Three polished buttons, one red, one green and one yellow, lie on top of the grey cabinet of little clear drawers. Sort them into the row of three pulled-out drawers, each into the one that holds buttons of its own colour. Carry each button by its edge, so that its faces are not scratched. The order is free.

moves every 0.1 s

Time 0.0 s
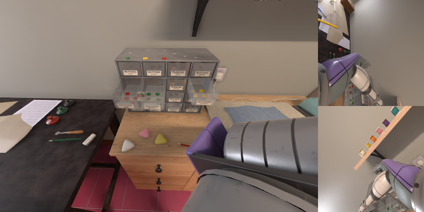C543 R543489314404507527527496596096t515488623i521606624m504606625r487607622e601561277 L433476261545490589582466454096t515512623i521394624m504394625r487393622e385524183

hold
Rm500498500
Ri498500500m500481499r500489501
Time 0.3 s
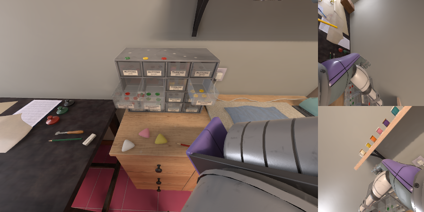C543 R543489314404507527527496596096t515488623i521606624m504605625r487606622e601561277 L433476261545490589582466454096t515512623i521394624m504394625r487393622e385524183

Ri496500500m500456485r500458494
Ri495500500m502444462r502436467
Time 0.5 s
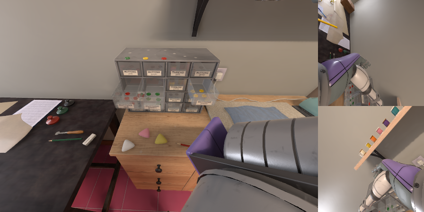C543 R543489314404507527527496596086t515488623i518605624m504574618r487579621e601561277 L433476261545490589582466454096t515512623i521394624m504394625r487393622e385524183

Rm502458456r503448447
Ri498500500m502481468r502476456
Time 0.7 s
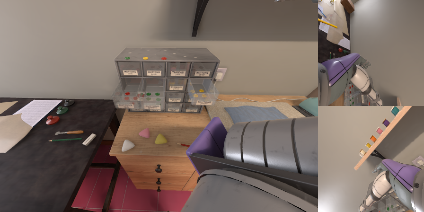C543 R543489314404507527527496596072t515488623i516604624m506545586r490540581e601561277 L433476261545490589582466454096t515512623i521394624m504394625r487393622e385524183

Rr501496478
Rm500499493r500499493
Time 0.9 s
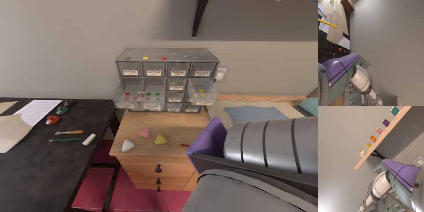C543 R543489314404507527527496596071t515488623i516605624m506543579r490540571e601561277 L433476261545490589582466454096t515512623i521394624m504394625r487393622e385524183

Ri499499500m500500495r500500495
R492504504498501496500t500506501i499494501r500501496
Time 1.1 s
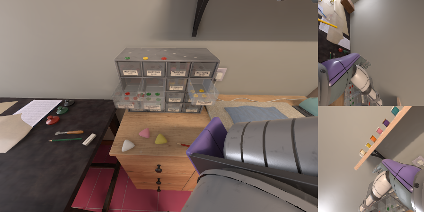C543 R542490314404507527527497596071t515488623i515604624m506543575r490539567e601561277 L433476261545490589582466454096t515512623i521394624m504394625r487393622e385524183

R480509509495503490500t500511501i500489501
R471513513493504486500t500512501i500486499
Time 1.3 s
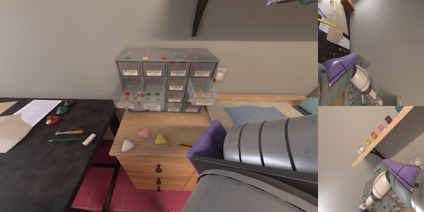C543 R537492317406518529529498596059t515496624i515596625m506544574r490540566e602557277 L433476261545490589582466454096t515512623i521394624m504394625r487393622e385524183

R469514515492504485500t500511499i500487493
R470514515492505485500t500511493i500487485
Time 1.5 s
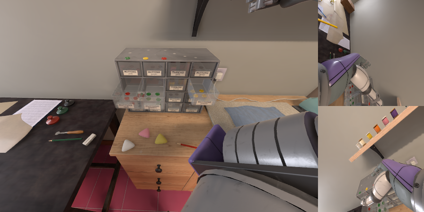C543 R530496320410530531532501595047t515503624i515586621m506544574r490540566e604549280 L433476261545490589582466454096t515512623i521394624m504394625r487393622e385524183

R471514515492505485500t500513486i501488485
R470515515492504485500t500511484i501490490e489460535
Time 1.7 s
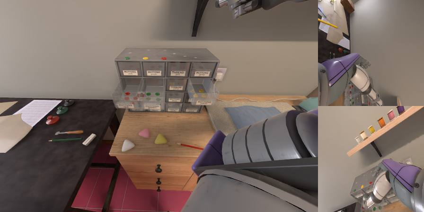C543 R524500323415543532536503593034t516512615i516578610m506544574r490540566e603540285 L433476261545490589582466454096t515512623i521394624m504394625r487393622e385524184

R471514515492504486500t501509488i502490496e482463541
R475512514493504488500t501511494i501492499e482469535
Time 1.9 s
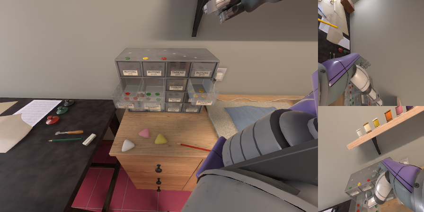C543 R519502326420551531538504592028t516516608i516574608m506544574r490540566e599532294 L433476261545490589582466454096t515512623i521394624m504394625r487393622e385524183

R482509510495503491500t500502500i501497499e484479526
R487506507497502493500t500509498i501491497m500500497r500500498
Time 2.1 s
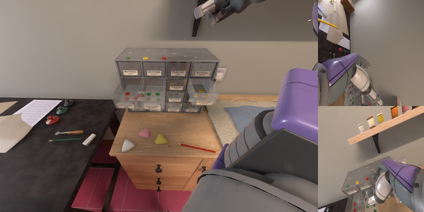C543 R515505329426559531541505591021t516520607i517570607m506544574r490540566e596527300 L433476261545490589582466454096t515512623i521394624m504394625r487393622e385524183

R488505506498501493500t500502500i500499500m501500500r501500500e473493534
R487506507497502494500t501502499m500500501r500500501e469499537
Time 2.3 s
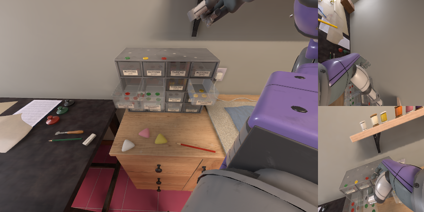C543 R512506330429563531542504591015t516524606i517567607m506543573r490540565e590525308 L433476260545490589582466454096t515512623i521394624m504394625r487393622e385524184

R489508509496503495500i500502501r500500501e490489510
R489508509496502494500t501501500i500501500e512472479
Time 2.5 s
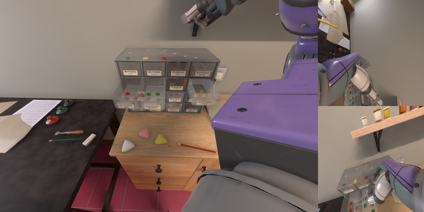C543 R510508332432567530545505589017t517523606i517568607m506544574r490540566e587523310 L433476261545490589582466454096t515512623i521394624m504394625r487393622e385524183

R489505505497501493500e515461470
R488504505497501494500e506462476
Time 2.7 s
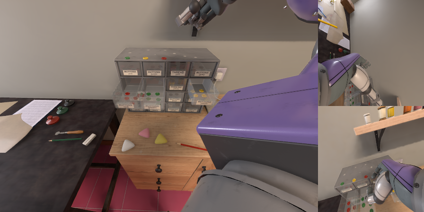C543 R507509333436571529546505589016t517525607i517568607m506544574r490540566e590515305 L434476260545490589582466454096t515512623i521394624m504394625r487393622e384524184

R486507508496502494500e500462480
R481511513495503490500
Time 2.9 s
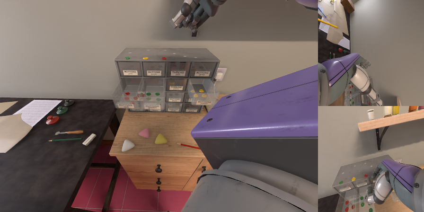C543 R504512335441576528548505588016t517525606i517569607m506544574r490540566e591506300 L433476261545490589582466454096t515512623i521394624m504394625r487393622e385524183

R475513517493504487500
R472515519492504486500
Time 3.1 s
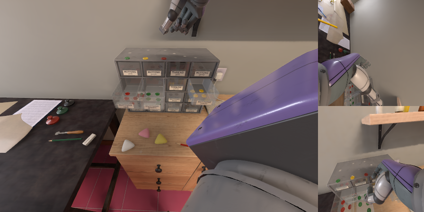C543 R499515339451583525551505586016t517525606i517569607m506544574r490540566e585493297 L433476261545490589582466454096t515512623i521394624m504394625r487393622e385524184

R472516520492504485500
R474517521493504485500
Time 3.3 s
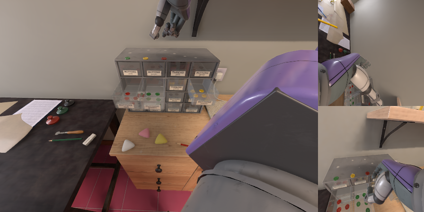C543 R493519343462590521555503584016t517525606i517569607m506544574r490540566e575483298 L433476261545490589582466454096t515512623i521394624m504394625r487393622e385524184

R475517522493504486500e449476515
R476517523492504486500e451490525
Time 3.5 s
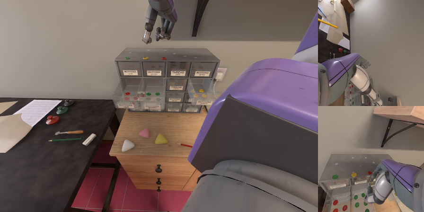C543 R488523348473595517558502582016t517525606i517569607m506544574r490540566e563477301 L433476261545490589582466454096t515512623i521394624m504394625r487393622e385524184

R478518524492504486500e451499528
R480518526493504486500e453506527
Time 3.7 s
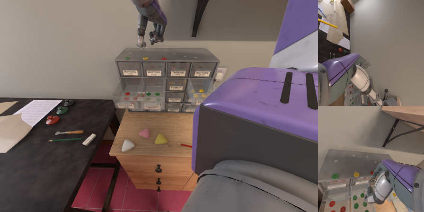C543 R484527353484598511560501580016t517525606i517569607m506544574r490540566e552476307 L433476261545490589582466454096t515512623i521394624m504394625r487393622e385524183

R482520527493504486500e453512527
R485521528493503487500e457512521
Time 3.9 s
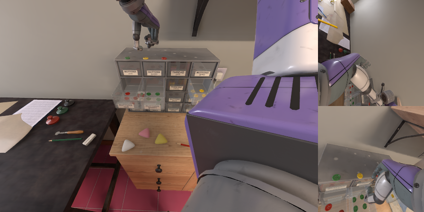C543 R480531359495600506563498578016t517525606i517569607m506544574r490540566e541478313 L433476260545490589582466454096t515512623i521394624m504394625r487393622e385524184

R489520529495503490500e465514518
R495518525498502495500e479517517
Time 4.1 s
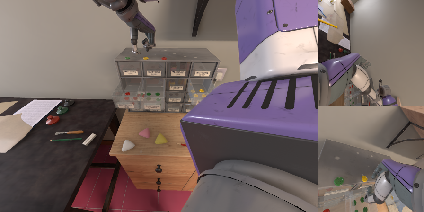C543 R478536365502600502564497577016t517525606i517569607m506544574r490540566e533482317 L433476261545490589582466454096t515512623i521394624m504394625r487393622e385524184

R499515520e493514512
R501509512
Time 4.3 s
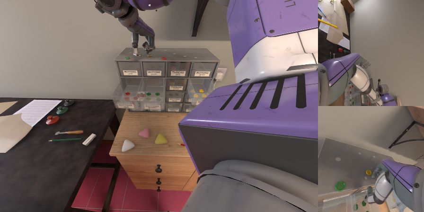C543 R478538369503600502564497577016t517525606i517569607m506544574r490540566e531485320 L433476261545490589582466454096t515512623i521394624m504394625r487393622e385524183

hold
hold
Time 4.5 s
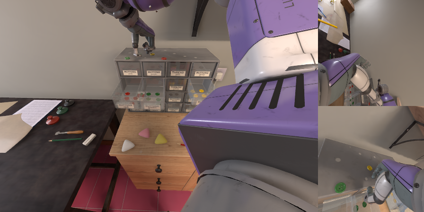C543 R478539370502600503564497577016t517525606i517569607m506544574r490540566e531485320 L433476261545490589582466454096t515512623i521394624m504394625r487393622e385524183

hold
hold
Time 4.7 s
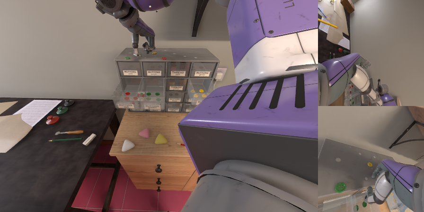C543 R478539370502600503564497577016t517525606i517569607m506544574r490540566e531485320 L433476261545490589582466454096t515512623i521394624m504394625r487393622e385524183

R504500509i500501500
R509500518
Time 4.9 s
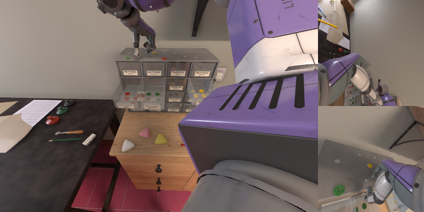C543 R479539372502600503564497577016t517525606i517569607m506544574r490540566e531486320 L433476261545490589582466454096t515512623i521394624m504394625r487393622e385524184

R513500526
R515500530
